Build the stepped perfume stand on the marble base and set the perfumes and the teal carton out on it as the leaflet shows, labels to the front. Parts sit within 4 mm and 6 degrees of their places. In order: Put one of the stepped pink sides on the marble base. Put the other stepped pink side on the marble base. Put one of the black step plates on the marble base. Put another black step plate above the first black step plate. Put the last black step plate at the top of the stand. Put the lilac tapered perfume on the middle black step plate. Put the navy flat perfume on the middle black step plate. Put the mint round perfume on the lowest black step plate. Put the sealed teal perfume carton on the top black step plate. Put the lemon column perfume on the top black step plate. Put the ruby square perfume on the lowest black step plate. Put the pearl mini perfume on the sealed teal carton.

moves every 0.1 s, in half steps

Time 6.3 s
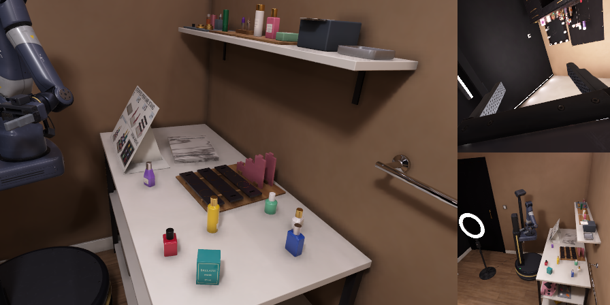C523 R354568441472507404596496472110e336487510

R500500500500500500460
R510496504500496492460
R526488507499492478460
R551476512498486460500
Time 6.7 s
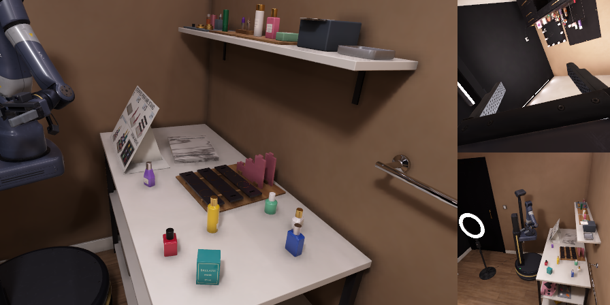C523 R358566442477509403596485476110e333486511

R571468517500480444500
R585462525503476432462
R591460528507476426500
R595460532513478423500
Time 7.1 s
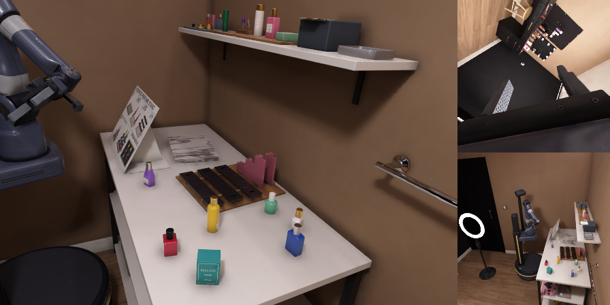C523 R376558448500519402579440489075e319486515

R594462538517478425500
R594462548523480427500
R590466556529482429500
R587472567535484429500
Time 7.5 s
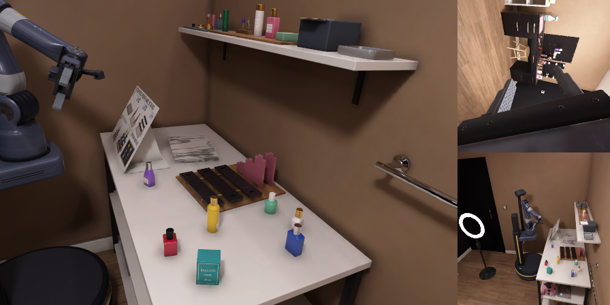C523 R396550459526529408538409482069e309487515

R583476577539486430500
R578482587545488434500
R572486595550490438500
R566492601556492442500
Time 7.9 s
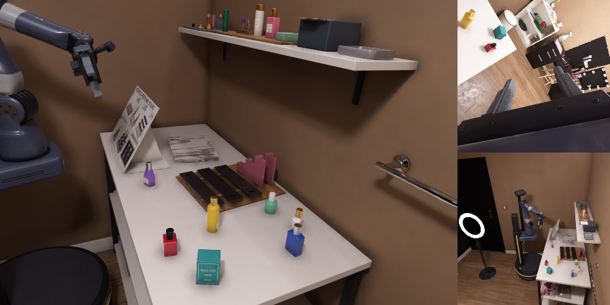C523 R410547476547539421500410456069e306488512

R558498608560494446500
R553502614564498451500
R549504616566500457500
R551504620570502461500
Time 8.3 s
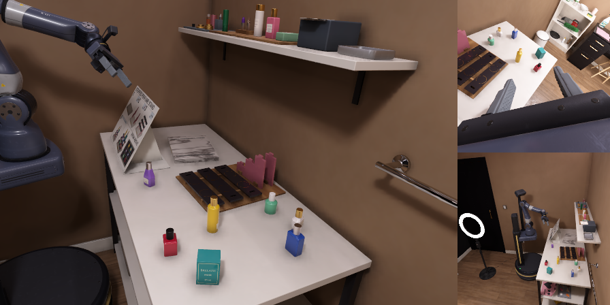C523 R423547503566551445470451418069e308487509

R549504620573504469500
R547504624577508475500
R547504628579510481500
R547504628578512489500
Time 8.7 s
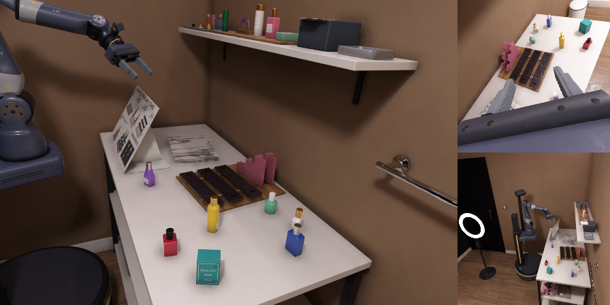C523 R433548530573562472459508409069e315486510

R547504630578516495500
R547506630576518503500
R545506632574520509500
R545506630571524515500
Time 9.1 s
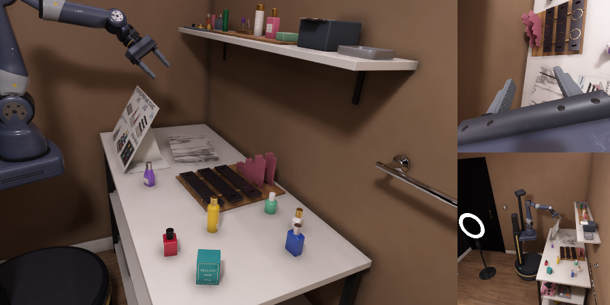C523 R442549559569572498445551434069e328486517

R543508628567526521500
R545514626563528525500
R545522626557528530500
R543536618551530534500
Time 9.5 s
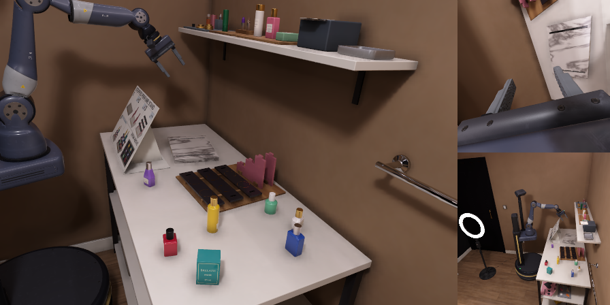C523 R451552586555581518423558474069e345490528

R540548604544532536500
R533550579533526531500
R522546549523518521500
R511528522512510512500
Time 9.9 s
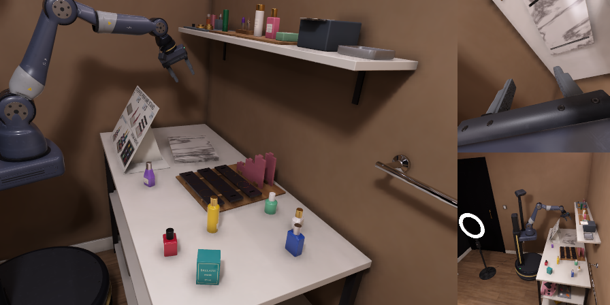C523 R457561600543586526411545498069e360497538

R504512504504504506500
R500502498
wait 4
R498498496
hold
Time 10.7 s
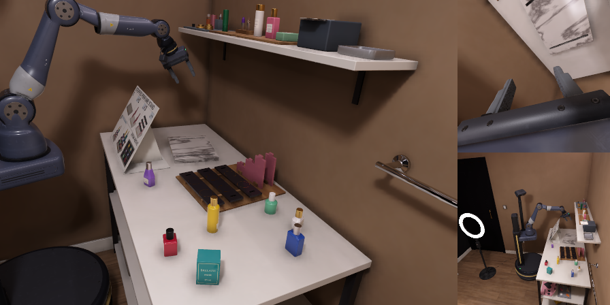C523 R458563601542587527410543501069e362498539

hold
R500500496
R509508486502504500500
R521516469506510502500
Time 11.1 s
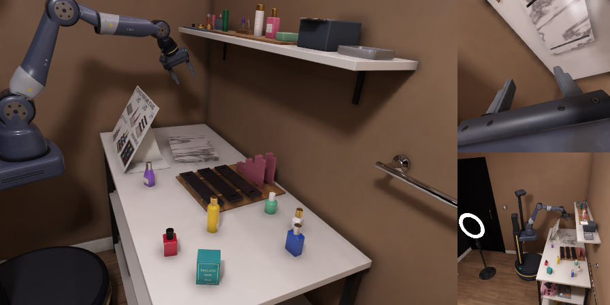C523 R459564599542587527410543503069e362498539

R534528451510516504500
R545536434512522504500
R555542424514526505500
R559544418516526505500
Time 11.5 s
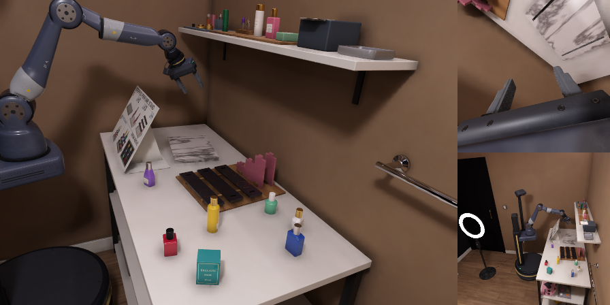C523 R470572585544585528410538523069e367500535

R559546418516526505500
R557546420516528505500
R555544424514526505500
R547538432512522504500
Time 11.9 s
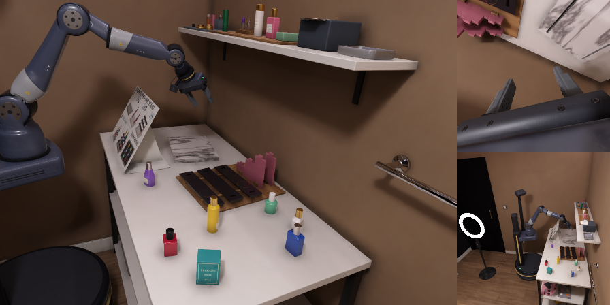C523 R482583568545584529415531543069e376504530

R534526451510516502500
R523516467508510502500
R509506484
R502502494500502500500
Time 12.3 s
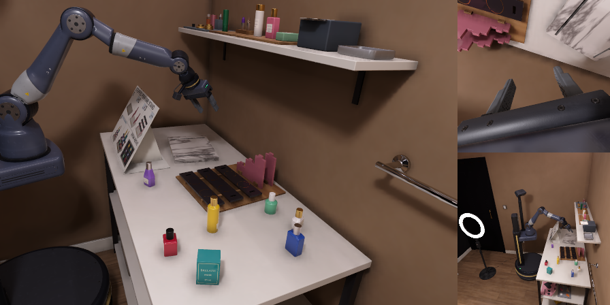C523 R486586562546583530418527550069e380507527

hold
R498498500
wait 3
R498496500
hold
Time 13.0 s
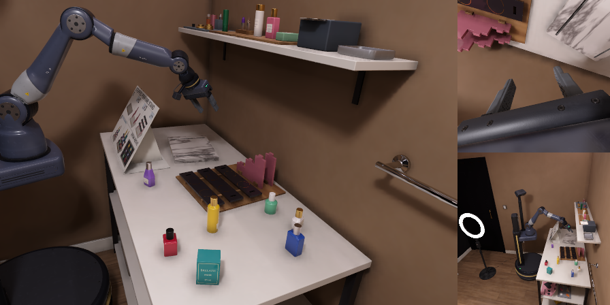C523 R486586562546583530418528551069e380507527

R498498500
hold
hold
B502496500
B508486500
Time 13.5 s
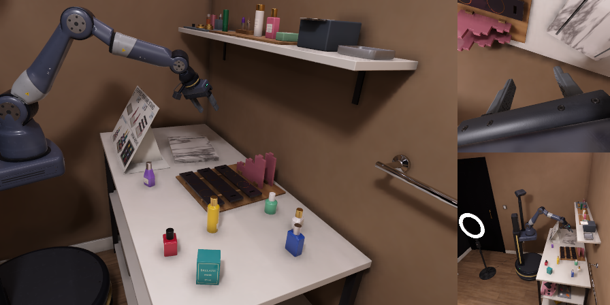C523 R487586562547583530418528551069e381507527

B516474500
R504502498 B520467500
B519469500
B512480500
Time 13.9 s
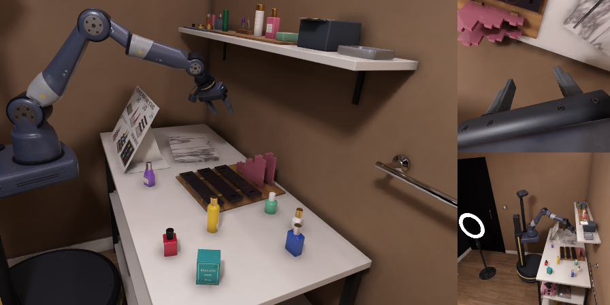C523 R501586558546584530418527551069e395507523

hold
hold
hold
hold
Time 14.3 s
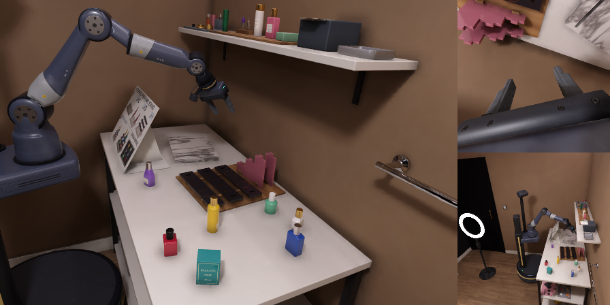C523 R502586558546583530418528551069e396507523

hold
hold
hold
R507506486502504502500
R519516469506510504500
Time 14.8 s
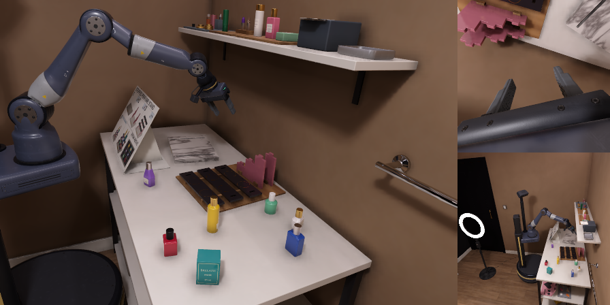C523 R503586557546584530419527552069e397507522

R534528447510516506500
R545536432512522508500
R553542420512524508500
R557544418514526507500
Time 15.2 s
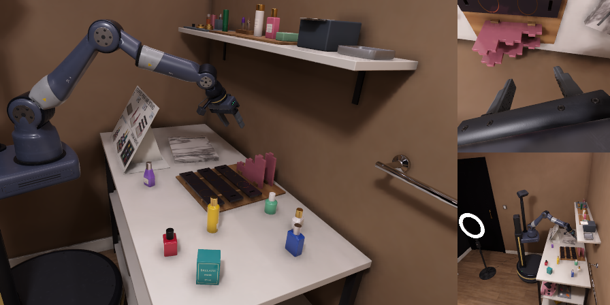C523 R514595541546584529428516567069e406514517

R559544416514528509500
R555544416514526509500
R551542422514524507500
R545538430512522506500
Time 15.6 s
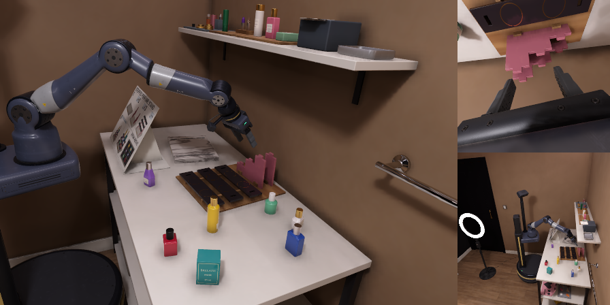C523 R526605524546584530441504581069e417528509

R534526449508518506500
R523516467506512504500
R509506484
hold
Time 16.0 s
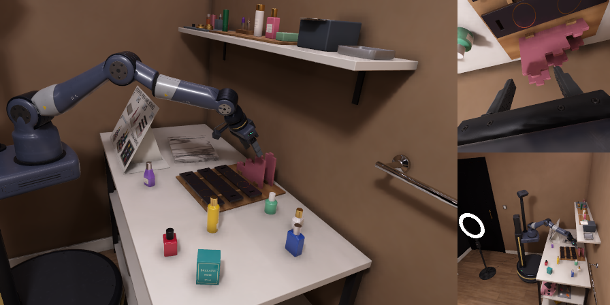C523 R531609518546584529447499585069e421537505

hold
hold
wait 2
R510514510502500496500
R525532517504500492500
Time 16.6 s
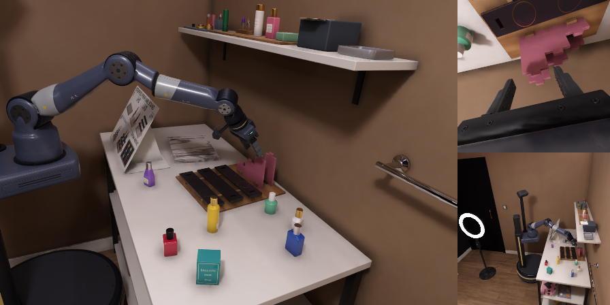C523 R532610518547583530447500585069e422537505

R531542521506500494500
R529540519506500494500
R527540519
R525536515
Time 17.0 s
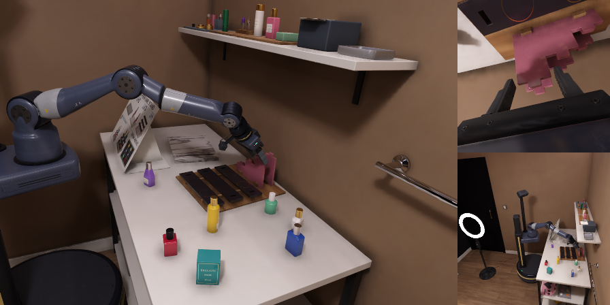C523 R537618522550580532447499585069e426549507

R519530513
R512522510
R506510506
R502502502
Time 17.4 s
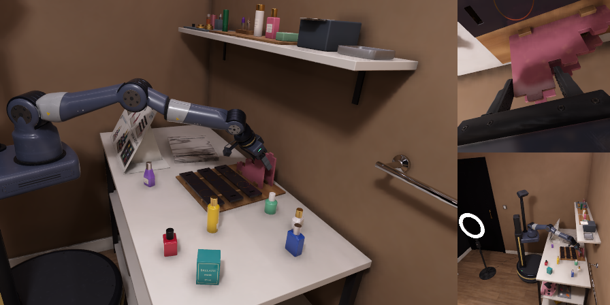C523 R541625525550580532447499585069e429558508

hold
hold
R498498500500500500460
R498496500500500500460
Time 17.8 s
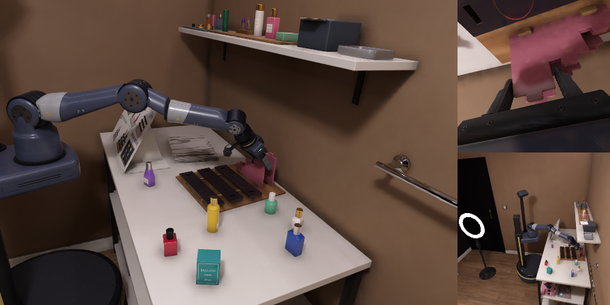C523 R542625525550580532447499585068e429559508

R496498500500500500460
R496498500500500500490
R498494500500500500490
R498482498500500500490
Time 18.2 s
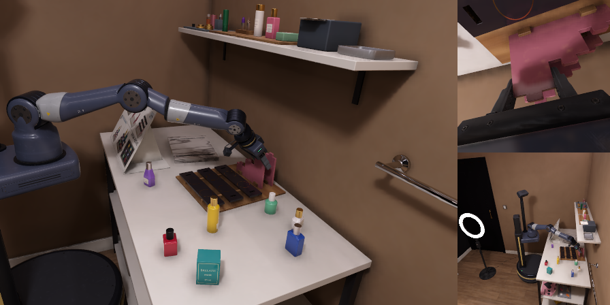C523 R542625525550580532447499585058e429559508

R498466498
R498460498
R498464500
R498478500
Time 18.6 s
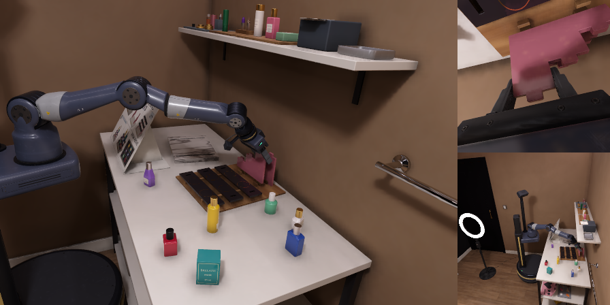C523 R542619525550580532447499585058e428556508

hold
hold
hold
R486494509500496500500
